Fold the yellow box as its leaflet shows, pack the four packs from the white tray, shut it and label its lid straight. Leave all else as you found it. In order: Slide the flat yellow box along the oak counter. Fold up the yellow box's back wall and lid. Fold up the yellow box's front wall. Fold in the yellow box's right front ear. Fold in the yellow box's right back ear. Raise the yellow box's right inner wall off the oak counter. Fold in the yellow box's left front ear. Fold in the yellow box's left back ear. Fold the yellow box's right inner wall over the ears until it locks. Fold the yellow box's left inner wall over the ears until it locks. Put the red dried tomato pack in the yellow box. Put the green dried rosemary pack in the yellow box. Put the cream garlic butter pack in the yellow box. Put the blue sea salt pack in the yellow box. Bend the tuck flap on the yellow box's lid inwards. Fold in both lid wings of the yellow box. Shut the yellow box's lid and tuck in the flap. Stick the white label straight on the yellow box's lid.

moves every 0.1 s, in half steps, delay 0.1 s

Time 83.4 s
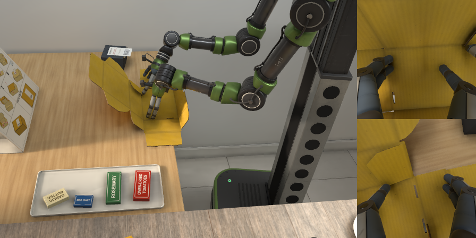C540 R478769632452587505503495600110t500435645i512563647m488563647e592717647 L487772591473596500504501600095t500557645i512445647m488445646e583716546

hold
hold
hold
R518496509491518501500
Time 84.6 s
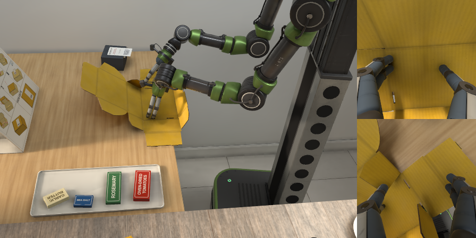C540 R487761641456590504543516589126t500428645i512571647m488571647e604719648 L487772591473596500504501600095t500557645i512445647m488444647e583715546

R520420510499502502500t500504500i500495500m500495500
R523426513502494505500t500506500i500489500m500489500
R529438520506486511500t500505500i500495500
R537458532510478517500t500505500i500496500m500497499
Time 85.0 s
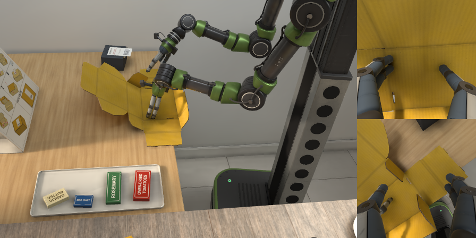C540 R490748643455589504543517589118t500431645i512566647m488565647e607720648 L487772591473596500504502600095t500557645i512445647m488444647e583715546

R545474544513472522500t500501500i500499500m500501500
R550490554515464527500t500509502i500492501m500494501
R553500557518460531500t500503500i500498500m500499500
R554506560519458533500t500508501i500495501m500494501 Lt500501501
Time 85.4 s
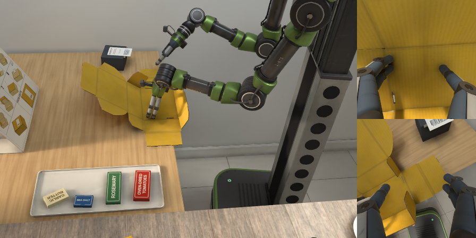C540 R498743651442581502523515596108t500437646i512561647m488561647e615720647 L487772591473596500504502600095t500557645i512445647m488444647e583715546

R554506558520458536500t500498499i500502499m500502499
R551510561522462537500
R547518562522468537500
R540530567524478537500
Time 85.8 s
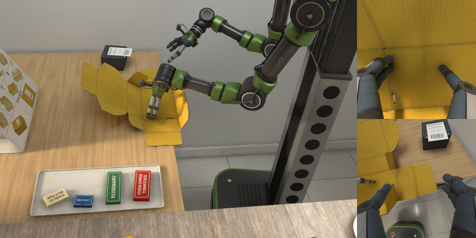C540 R507744661426567494497505600108t500437646i512562647m488562647e623720643 L487772591473596500504501600095t500556646i512445647m488444647e583715546

R536544572525486540500m500501500
R529558578527496541500 Lt500502500
R524568581527502541500
R516576573525506536500
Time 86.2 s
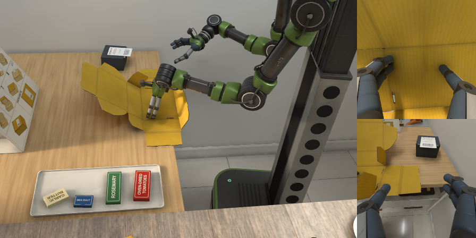C540 R513752674412548497490488599110t500436646i512563646m488563646e626719639 L487772591473596500504501600095t500557646i512445647m488444647e583715546

R511582560521506530500 Lm500500499
R502586539513504520500
R494588521
R486580507503502503500 Lm500500501
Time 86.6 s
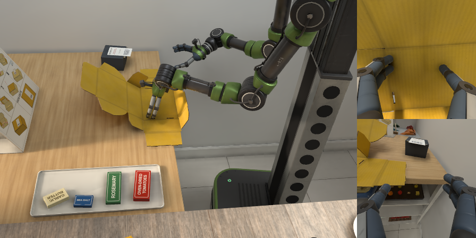C540 R514766684405531503495476597110t500436646i512563646m488563646e624720639 L487772591473596500504501600095t500557645i512445647m488445646e583716546

R478568502
R467544497
R457520496
R452502496
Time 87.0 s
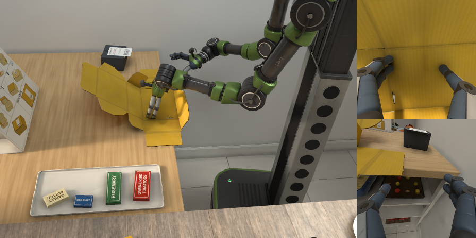C540 R511777685405531504496476597110t500436646i512563646m488563646e619720644 L487772591473596500504501600095t500557645i512445647m488444646e583716546

R453496494 Lt500501500
R467496496
R484498498 Lm500500501
hold
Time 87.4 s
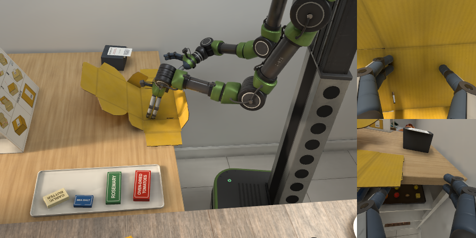C540 R503777684405531504496475597110t500436646i512563646m488563646e615720648 L487772591473596500504501600095t500557645i512445647m488444646e583715546

hold
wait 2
R498470499501498503500
R499442497500494506500 Lt500502501
R497420492500490506500
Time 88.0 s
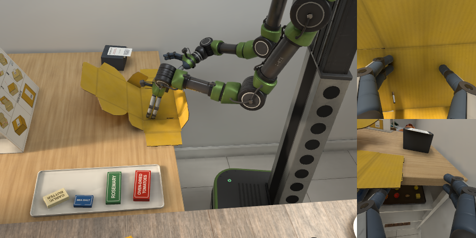C540 R502777684405531504496475597110t500436646i512563646m488563646e615720648 L487772591473596500504501600095t500556645i512445647m488444647e583715546

R498418484500488506500
R497420475500488504500
R496424466499486504500t500501500
R495428457497484501500
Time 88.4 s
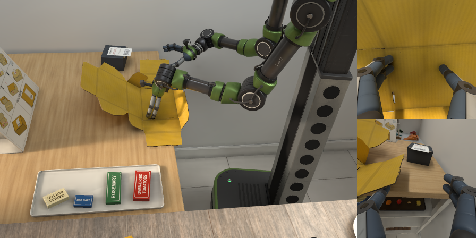C540 R502762681404527498491475596110t500435645i512563646m488563646e617720646 L487772591473596500504501600095t500557646i512445647m488444647e583715546

R497434449498482499500 Lt500502500
R498442441497484497500
R498448435495486496500
R499456426494488493500
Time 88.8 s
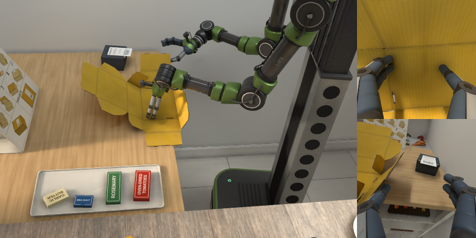C540 R501750673405528488481476595109t500437646i512563646m488563646e619720644 L487772591473596500504501600095t500557646i512445647m488444647e583715546

R501464423492490493500t500499500
R504474420492492493500 Lm500501500
R506482421494492493500
R505488433496494494500 Lt500502500
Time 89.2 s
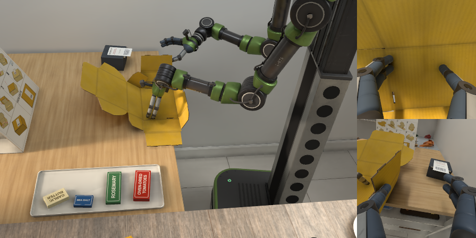C540 R501743659407532481474480595109t500437646i512563646m488563646e623720643 L487772591473596500504501600095t500557646i512445647m488444647e583715546

R504494452
R500500489
R497506523499500502500
R494514558500502504500t500498499 Lt500501500
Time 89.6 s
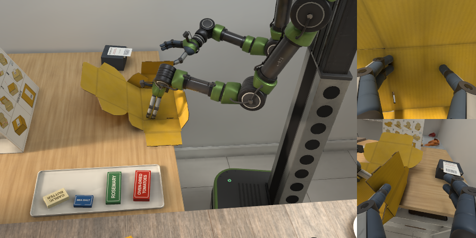C540 R502741650408534479472483594109t500437646i512563646m488563646e626720642 L487772591473596500504501600095t500557646i512445647m488445646e583716546

R494522581502502507500 Lm500500501
R492534591501504509500
R492546590502504512500t500499500 Lt500501500
R494556579502506512500
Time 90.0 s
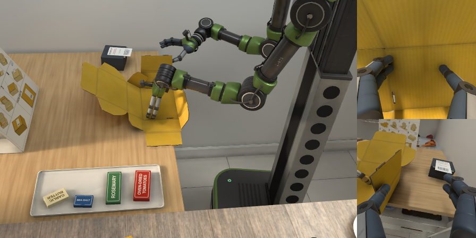C540 R501745662407530479473481595111t500435645i512563646m488563646e621720644 L487772591473596500504501600095t500557645i512445647m488445647e583715546

R501560569502506512500
R522550552503506510500t500501500
R549534534t500505500i500495500m500495500
R563510514500504496500t500508500i500494500
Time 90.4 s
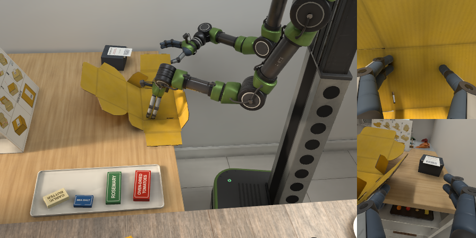C540 R501754675404523482477479595111t500435645i512563646m488563646e615720648 L487772591473596500504501600095t500556645i512445647m488444647e583715546

R564488495498506484500t500506500i500494500m500495500
R544466475495508470500t500506500i500494500m500495500
R523450458492510456500m500494500
R508438447490510449500t500509501i500493501m500493501
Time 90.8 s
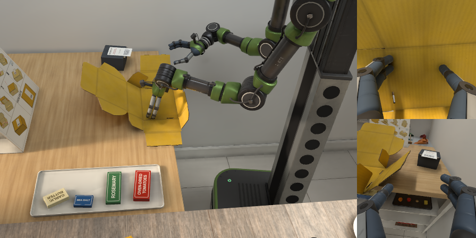C540 R512754676406530485479481596097t500443645i512556646m488557646e621720642 L487772591473596500504502600095t500556645i512445647m488444647e583715546

R502434445490512444500t500502500i500499500m500498500
R501434442490512444500 Lt500502501
R502438447489512446500
R502456462491508462500
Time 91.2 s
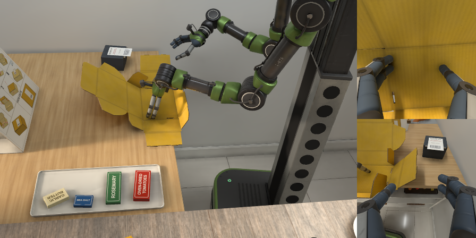C540 R513744667420558489482494598088t500447645i512552647m488553647e625720641 L487772591473596500504502600095t500557645i512445647m488444647e583715546

Rt500499500
hold
hold
R500500500500500500500
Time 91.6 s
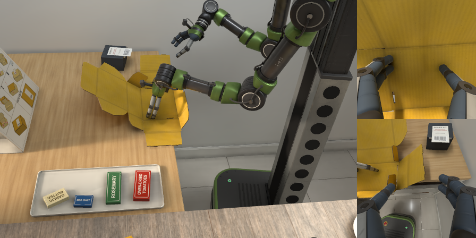C540 R514738662430571490485500599090t500446645i512553646m488553646e622720643 L487772591473596500504501600095t500557646i512445647m488445647e583715546

hold
hold
R486498486503498493500
R472494472504498484500 L507518498t500507500i500495500m500495500
R463492462507496477500 L505510498494500498500t500511500i500492500m500491500
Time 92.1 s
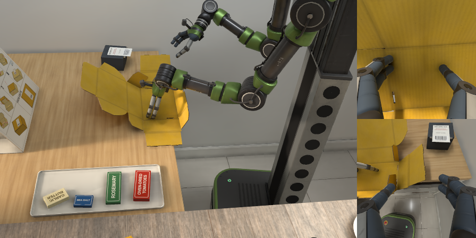C540 R513738661432572490485499599090t500446645i512553646m488553646e622720644 L487772591473596500504501600095t500557646i512445647m488445647e583715546

R462492459508496475500 L505496498494498498500t500512499m500490499
R465490458507494477500 L505472493496496500500t500510499m500488499
R465488458507496477500 L509444488499492502500t500505499m500489499
R468488457507496477500 L521420478502490507500t500498500m500497500
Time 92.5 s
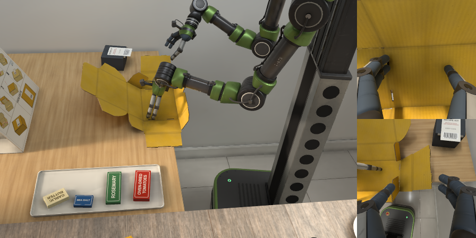C540 R506737654443582492482497598090t500446645i512553646m488553646e613720648 L488770591474597498503503600116t500569645i512437647m488435647e583716546

R470488456507496477500 L539414468500488511500t500495500m500503500
R468492455507494477500 L553416459501486513500
R468494451506494479500 L562420453501488513500m500503500
R468498444506496481500 L570434448500492515500t500499500
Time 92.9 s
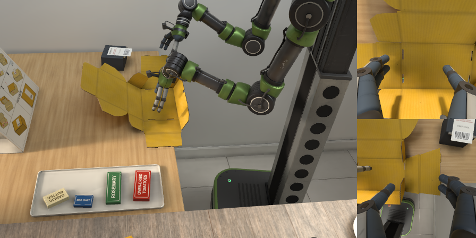C540 R500736646456590494479496598090t500446645i512553646m488553646e601719650 L494755585468595497495502600111t500565645i512437647m488436647e592718543

R472504435504498484500 L577450442499496514500
R476510424503498488500 L583470436497500514500
R481514413503498493500 L589484432496506511500
R485518403 L593496429494510510500
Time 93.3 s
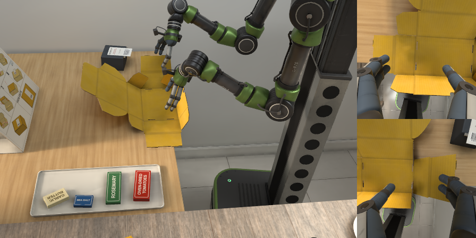C540 R495737634465594496477495597090t500446645i512553646m488553646e591717649 L507746575460591495493502600110t500564645i512437647m488437647e608720537

R487522398 L593502429492510510500
R489534403 L587510433492510510500
R490546416 L577518440493510508500
R493568441 L563528450493508506500
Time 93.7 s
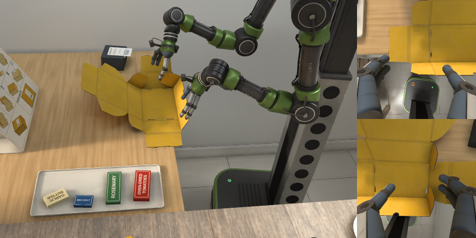C540 R493741619466594497476495597090t500446645i512553646m488553646e589716644 L521746564455589494498505600110t500564645i512437647m488437647e629718533

R497586464 L548540461491506505500
R500600483 L530552473492504503500
R502604494 L516564483493502502500
R503594499 L504570489
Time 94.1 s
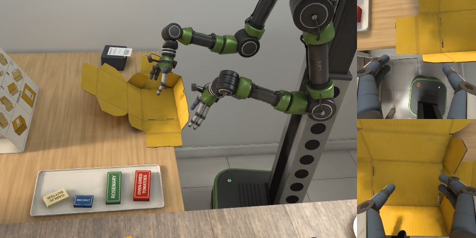C540 R491757610466594497476495597090t500446645i512553646m488553646e590716643 L530754555451587492503510599110t500564645i512437647m488437647e642715533

R502580501 L498574493496500500500
R502556501 L495566496496500500500
R502540501 L496554499496500500500
R502528501 L498532499
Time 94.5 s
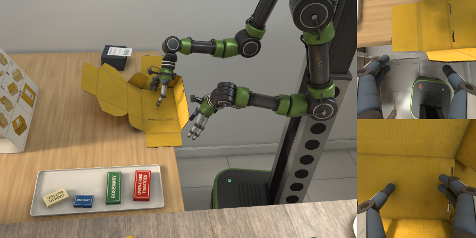C540 R491771610466594497476495597090t500446645i512553646m488553646e592717643 L530767554451587490503513599110t500564645i512437647m488437647e643715533

R502524501 L500516500498500499500
R504524501
R504524501
Rm500499501
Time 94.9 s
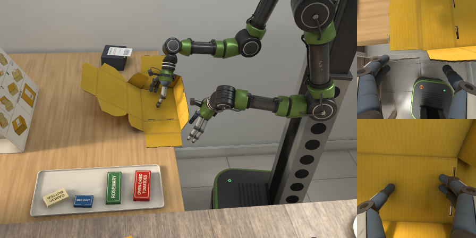C540 R491772610465593495476496597090t500446645i512553646m488554646e591717643 L530770554451587489503514599110t500564645i512437647m488437647e642715533

Rt500499501
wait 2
Rt500499501
L497500501
Rt500499501m500498502
L496500500
hold
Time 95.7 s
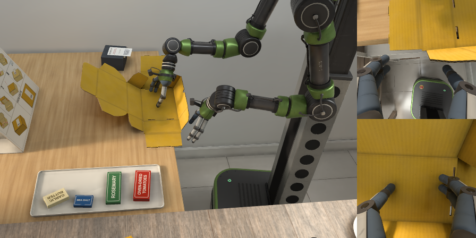C540 R491771610465594495476496597090t500446645i512553646m488554646e591717643 L530770554451587489503514599110t500564645i512437647m488437647e642715533

hold
Rm500498501
hold
L487498490
Rt500498501 L468494472
L448490462504500500500
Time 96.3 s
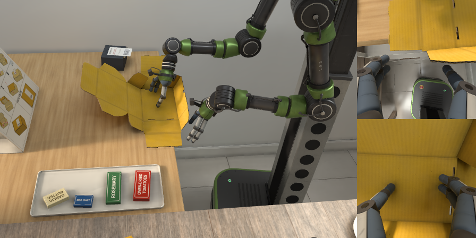C540 R491771610465594495476496597090t500446646i512553646m488553647e591717643 L529770554451587489503514599110t500564645i512437647m488437647e641715533

L433482469511500500500
L427478488516500498500
Rt500498500m500498501 L426476512520500493500
L433478534517500490500
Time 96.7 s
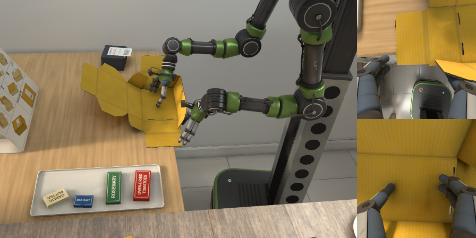C540 R491771610465593495476496597090t500446646i512553646m488553647e591717643 L520767549452587494503509600110t500564645i512437647m488437647e632718537

L444482553511500483500
L459490565506500481500
Rt500498500 L469498572502500479500
L483510569499498491500
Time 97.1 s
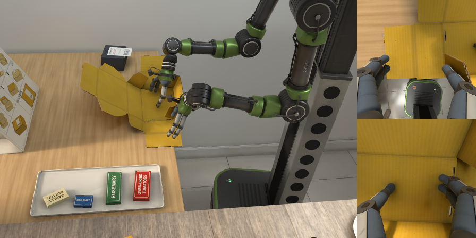C540 R491771610465594495476496597090t500446646i512553646m488553647e591717643 L510764557459591501503501600109t500563646i512437647m488437647e617720536

L495516562500500511500
L508524555500500522500
Rm500498500 L521530549499500519500t500502500
L528530543500500506500
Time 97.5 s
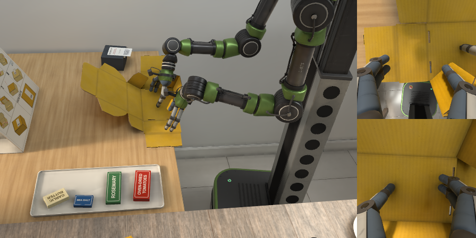C540 R491771610465594495476496597090t500446646i512553646m488553647e591717643 L508766568458591500503501600109t500563646i512437647m488437647e615720536

L530528533499500491500
L523522522500500485500
L515514510
Rm500498501 L504504501499500497500
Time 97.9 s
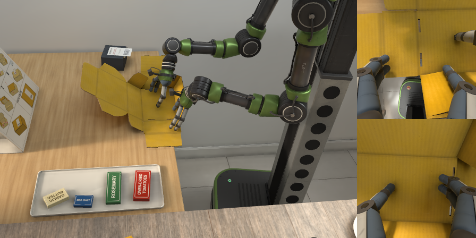C540 R491771610465594495476496597090t500446645i512553646m488553646e591717643 L513771574459591500503502600110t500565646i512437647m488437647e618720535

L496500494500502506500
L487492484499502513500
Rm500498502 L474480473500502515500
Rt500499500 L469472464502502507500
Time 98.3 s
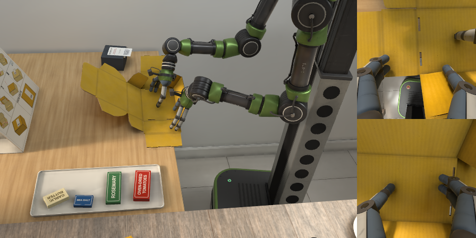C540 R491771610465594495476496597090t500446645i512553646m488553646e591717643 L512771574457590500502501600110t500565646i512437647m488437647e619720534

L471472458500500489500t500500499
L481474451500500478500
L490478444501500481500
L495486436503492488500t500500501
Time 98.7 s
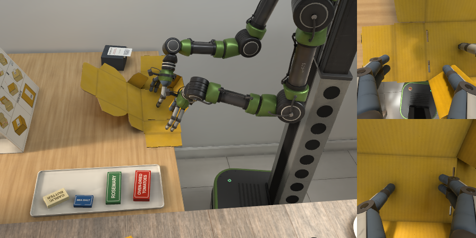C540 R491771610465594496476496597090t500446645i512553646m488553647e591717643 L508766567459591500503501600110t500564645i512437647m488437647e615720536

Rt500499501 L493498431502480494500t500500501
L485508434500464494500
L477516439501452487500
Rm500497501 L469516447502442484500
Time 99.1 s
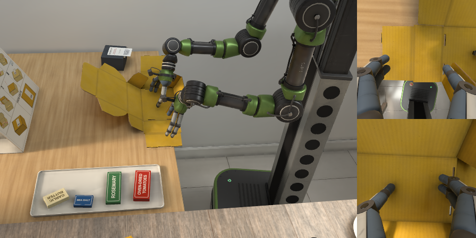C540 R491771610465594496476496597090t500446645i512553646m488553647e591717643 L507765555465594498493499600110t500565646i512437647m488437647e613720536

L471516450506436481500
L474510453509430482500
L478506453510426485500
L471502458511426487500
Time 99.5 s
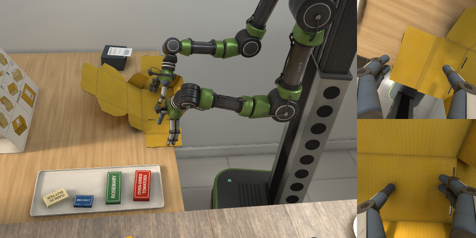C540 R491771610465594495476496597090t500446646i512553646m488553647e591717643 L503767547476597491461499592110t500565646i512437647m488437647e608720536

L462500466511430489500
L442500473510442491500
L416500479507458492500
L396504487507470494500
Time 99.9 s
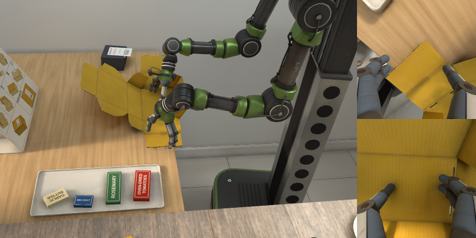C540 R491771610465594495476496597090t500446646i512553646m488553647e591717643 L498768539488599490425498567110t500565646i512437647m488437647e602720536

L383504490506478496500
L402504493503486497500
Rm500497500 L441502498502492501500
hold
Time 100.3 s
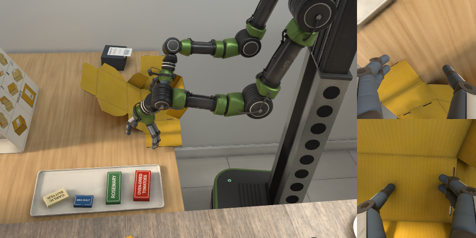C540 R491771610465594495476496597090t500446646i512553646m488553647e591717643 L478768537494600493414498551110t500565646i512437647m488437647e583716535

L497500501
hold
hold
Rm500497501
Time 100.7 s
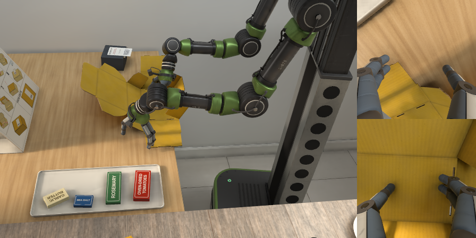C540 R491771610465594495476496597090t500446646i512553646m488553646e591717643 L475768537493599493413498549110t500565646i512437647m488437647e580715535

hold
L500502500
Rm500497502
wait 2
L493502508502522501500
L483502515501546503500
